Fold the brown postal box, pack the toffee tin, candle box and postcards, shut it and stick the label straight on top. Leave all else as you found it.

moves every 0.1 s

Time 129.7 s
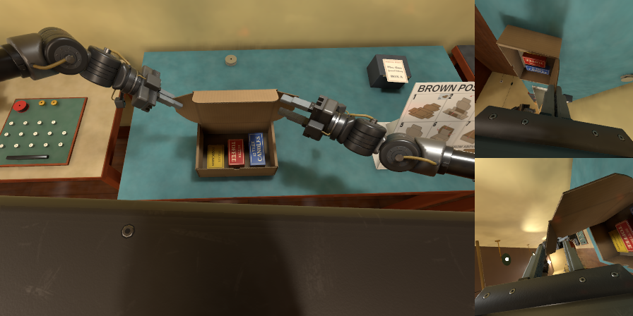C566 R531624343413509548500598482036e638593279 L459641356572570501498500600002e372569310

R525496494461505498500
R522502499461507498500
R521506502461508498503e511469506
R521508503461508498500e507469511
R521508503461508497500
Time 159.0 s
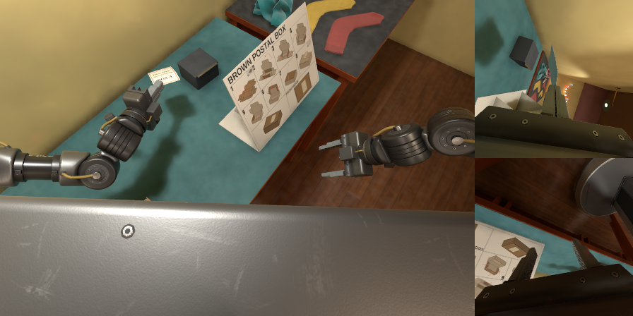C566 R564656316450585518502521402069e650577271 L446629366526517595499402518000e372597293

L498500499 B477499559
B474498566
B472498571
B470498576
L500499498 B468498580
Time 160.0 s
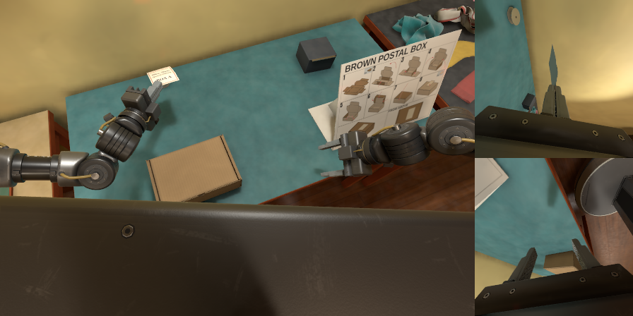C566 R564656316450585518502521402069e650577271 L445629365526517595499402518000e372597294

B471498572
B474498567
B478498558
B480499551
B484499540
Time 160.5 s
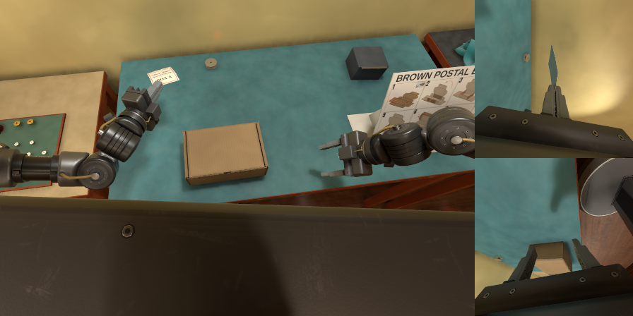C566 R564656316450585518502521402069e650577272 L446629365526517595499402518000e371597292

L502500501 B488499531
L502500501 B492499521
R501500500 B496499511
R501500500 L502500502
hold
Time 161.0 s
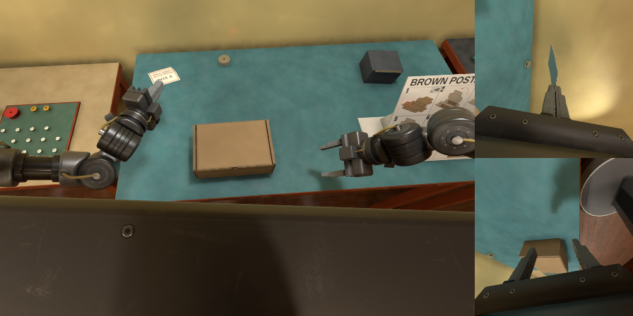C566 R564656316450585518502521402069e649577273 L446629366526517595499402518000e370597290

R501501500 L501500501
hold
hold
L499500499
hold
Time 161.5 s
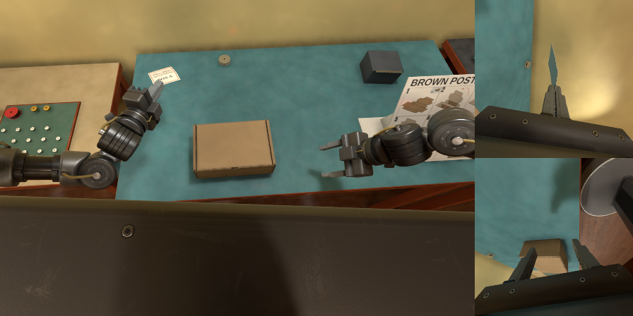C566 R564656316450585518502521402069e649577273 L446629366526517595499402518000e370598290

hold
hold
hold
R489496506503492497497 L509503491500502500500 B500500500
R477493514507483494500 L520506482501505500500
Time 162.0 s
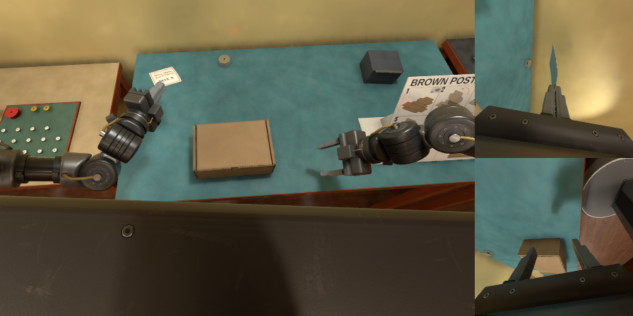C566 R561656317450585517508524403069e648577274 L448630364527517595500402518000e370598290

R465490522510475491500 L530510474501507499500
R459488526512471489488 L536512470501509499500
R455486527513468487500 L539513467501509499500e517522495
R455486527513467487494 L540513465501510499500e518521496
R455486527513467487500 L540513465501510499500e519522494
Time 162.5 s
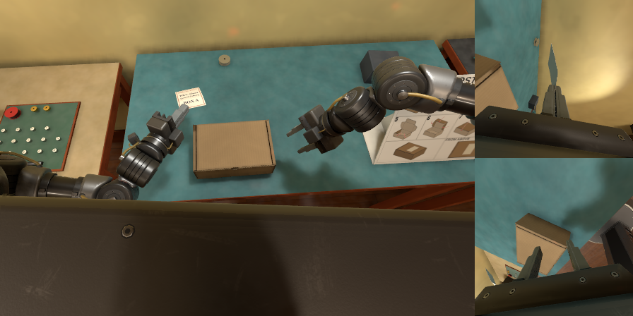C566 R541649330461591512560535428048e629579301 L466635348542515590501401516000e378608287

R455487528513467488493 L540514465501510499500e519522492
R454488528512466488500 L540516465501509499500e521522492
R454491528511466488494 L539518465502509499500e522521492
R454494527509466489500 L538520467502509499500
R456496526508468490497 L535520469503509499500
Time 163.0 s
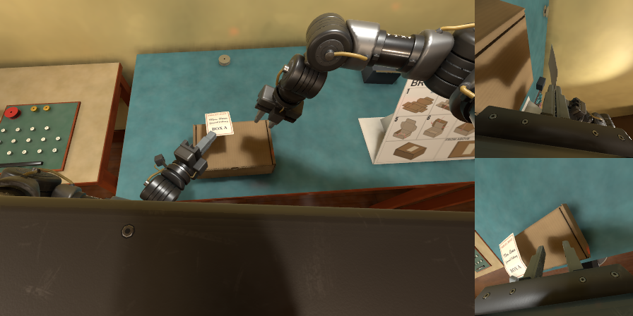C566 R518645344473596509594528482032e598571324 L486644331555512582501401513000e389619282

R464497522506473492500 L529517475502508499500
R472498517505479493500 L523513480501506499500
R485499509503488496500 L513508488
L506503495
hold
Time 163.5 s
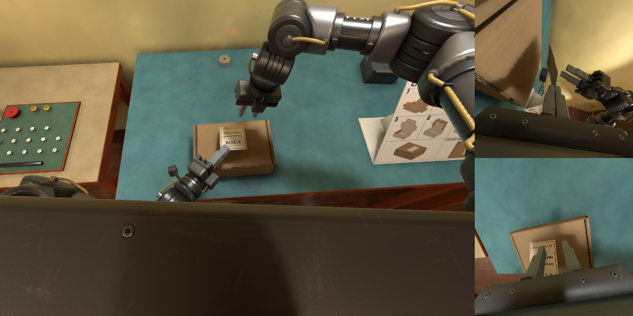C566 R509644350479597509598520508032e581566330 L494649324561510579501401511000e395624279

hold
hold
hold
L499500500501501500500
hold
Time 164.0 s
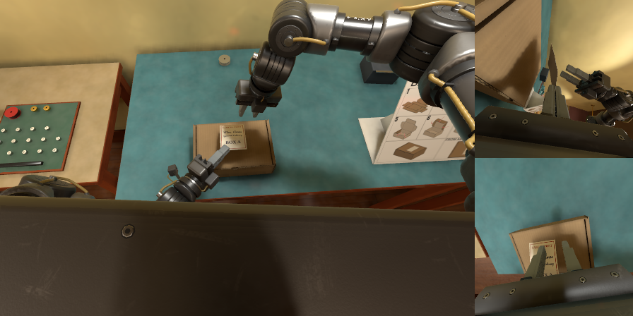C566 R509644350479597509598521507032e581566330 L494649324561510579501401511000e394624279

L499500501500500500500
hold
L500500500
hold
hold
L500509499498499500500
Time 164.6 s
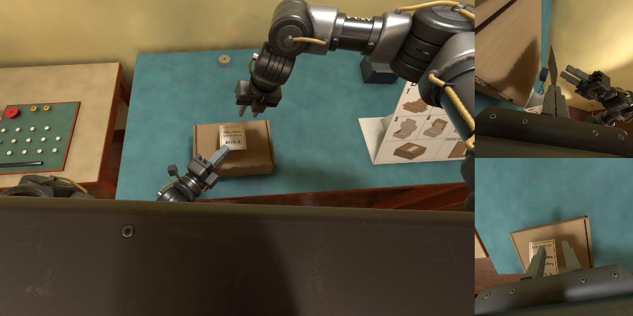C566 R509644350479597509598521507032e581566330 L493649324561510579501401511000e394624279

R499501500 L500518499497499500500
R493510499500500497500e484497503 L500521498496499500500e506504498
R486520496501500493500e468494505 L500519499497499500500
R480528494501500490500e455501503 L499517501
R478532494501500490500e450508500 L498516502
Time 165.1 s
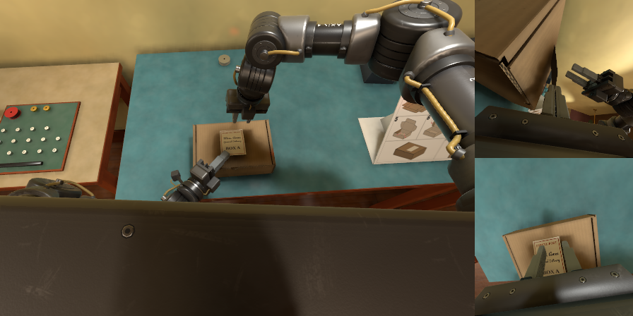C566 R503653348488599509599511507032e570566331 L493659324560513579501401516000e397626278

R479533493501500490500e450514496 L499514503
R482529494501500491500 L501513502
R488522496501500494500 L501507502
R493517498501500497500
R498513499
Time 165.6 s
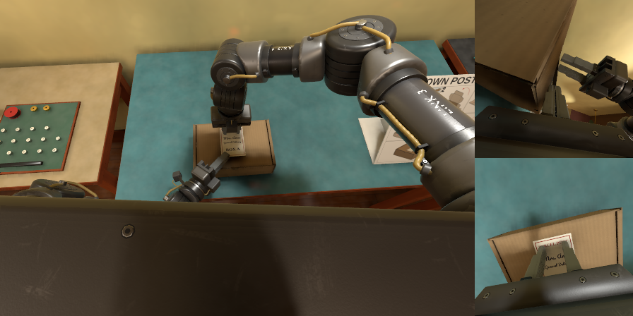C566 R496665346499599511600500507032e552572329 L493663325560513579501401516000e398627278

R500511500
R501507500
R501506500 L500501499499500500510
L500501499499500500509
hold
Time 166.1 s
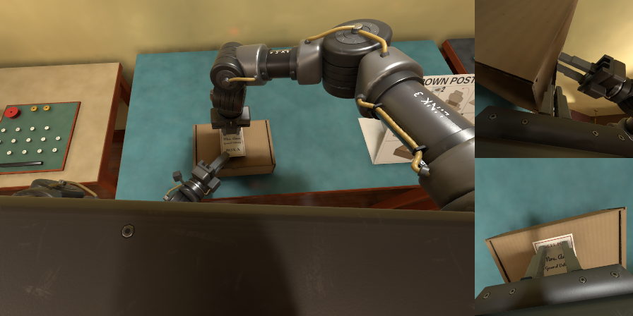C566 R496666347499599511600500507032e551573328 L493663325560514579501401517010e398627278

hold
L500499498
L501498491
R501505500499500500500 L502497483
L502496477
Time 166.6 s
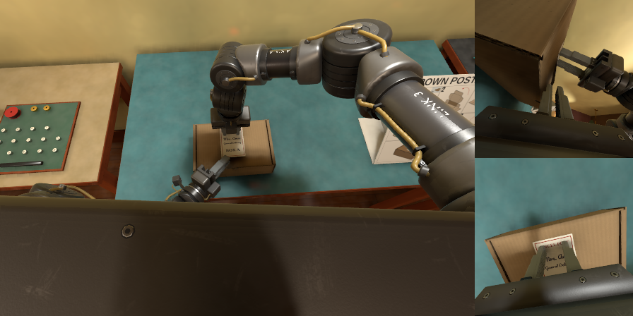C566 R496666347499599510600500507032e551573328 L494662320560514579501401517009e398628276

R501504499 L500495475500500499505
R501497496 L495492474498500499500
R501490491 L488488473496500499516e483498478
R502489483e505491503 L479483472494500500500e472491477
R502494476e503491503 L471479469492500499510e466486478
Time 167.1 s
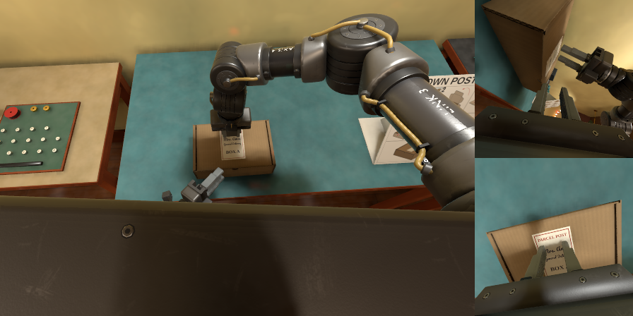C566 R496663341499599510600500507032e552571329 L488656306560519578500403523031e391628266

R502503478e501497501 L467476468491500499500e464482481
R501507487 L467477469491500499506
R501510495 L473481475493500499500e470481479
R500510499 L479486481494500499500e475484478
R500507500 L489492489e485490485
